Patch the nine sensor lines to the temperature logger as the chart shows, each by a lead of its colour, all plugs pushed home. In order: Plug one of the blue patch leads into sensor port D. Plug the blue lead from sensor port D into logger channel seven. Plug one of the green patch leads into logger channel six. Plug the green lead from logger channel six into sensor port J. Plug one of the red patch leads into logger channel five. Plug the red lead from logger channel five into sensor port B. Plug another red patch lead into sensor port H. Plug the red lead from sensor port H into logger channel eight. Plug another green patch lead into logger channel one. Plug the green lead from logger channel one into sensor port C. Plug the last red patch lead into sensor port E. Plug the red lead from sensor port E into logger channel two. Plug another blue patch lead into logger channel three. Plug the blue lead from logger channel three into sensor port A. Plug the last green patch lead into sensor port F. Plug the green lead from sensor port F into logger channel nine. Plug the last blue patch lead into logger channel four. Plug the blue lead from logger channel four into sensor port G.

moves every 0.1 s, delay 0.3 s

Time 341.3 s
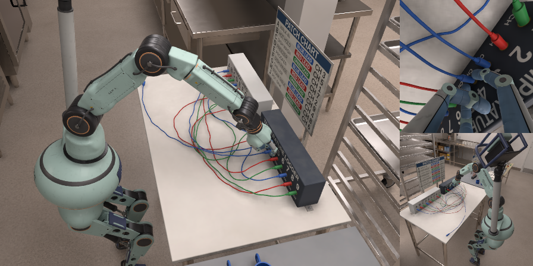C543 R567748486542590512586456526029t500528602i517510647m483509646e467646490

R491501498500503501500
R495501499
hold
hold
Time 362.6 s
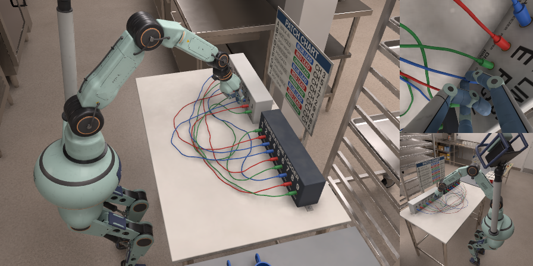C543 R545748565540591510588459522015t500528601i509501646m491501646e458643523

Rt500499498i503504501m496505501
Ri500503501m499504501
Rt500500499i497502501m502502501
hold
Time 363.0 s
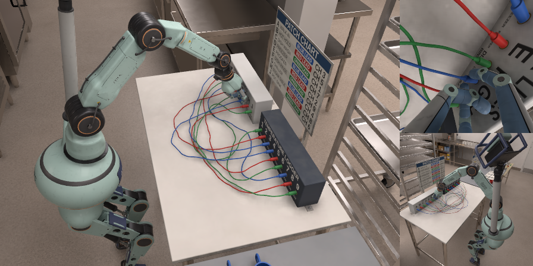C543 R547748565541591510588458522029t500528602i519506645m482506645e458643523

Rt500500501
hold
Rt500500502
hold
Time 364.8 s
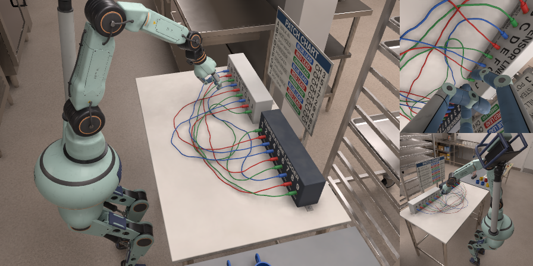C543 R515721557542590510588457522028t500528602i517509647m483509646e426621507

R485490497
R493496498
R498499499
hold
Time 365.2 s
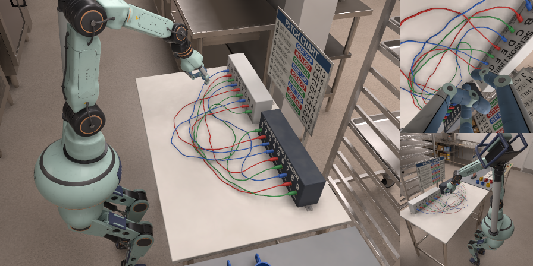C543 R504714555542590510588457522028t500528602i517509647m483509646e417618500

hold
R495492499t500472534i506504500m494504501
R490483498t500441543i517510500m484510500
R487479497t500427537i526516500m474516500
R487478497t500437515i532519500m468519500
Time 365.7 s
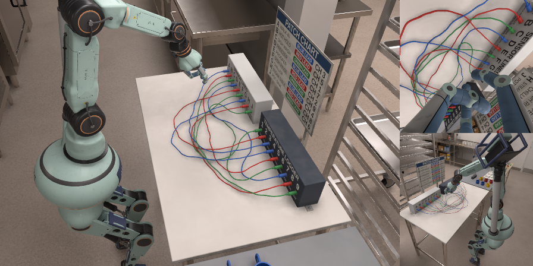C543 R504713554541591510588458522028t500528603i517509647m483509646e415618499

R489481497t500450504i534520500m465520500
R492485498t500463500i530517499m470517499
R496492499i521512499m479512499
Rm490506499
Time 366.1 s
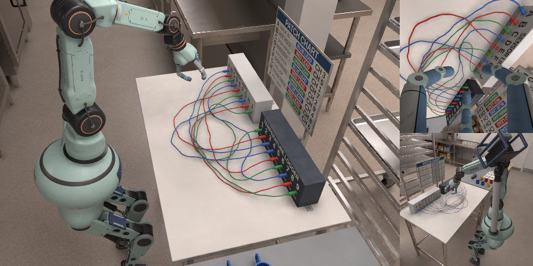C543 R498704553541590510588457522086t500451647i545526648m455526648e409617494

Rt500494499
hold
hold
hold
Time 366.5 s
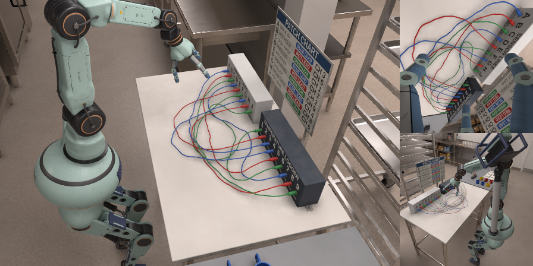C543 R497701553541591510588458522142t500421647i571541647m429541647e408617493

hold
hold
hold
hold
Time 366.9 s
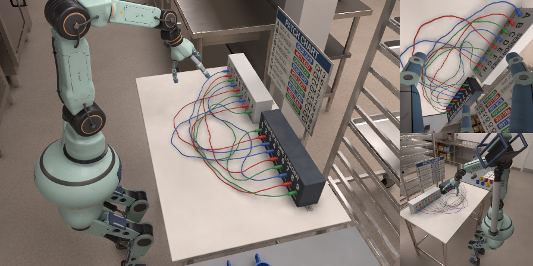C543 R497701553541591510588458522142t500418647i571541647m429541647e408617493

hold
hold
hold
hold
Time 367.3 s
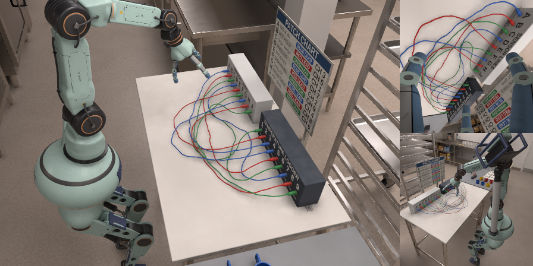C543 R497701553541591510588458522142t500418647i571541647m429541647e408617493

hold
hold
hold
hold
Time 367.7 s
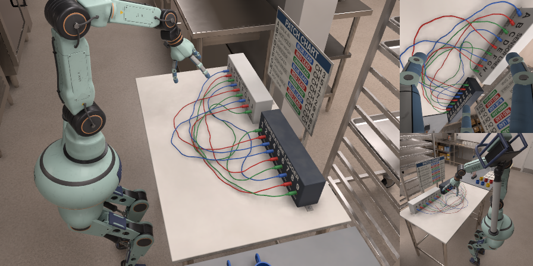C543 R497701553541591510588458522142t500418647i571541647m429541647e408617493

done
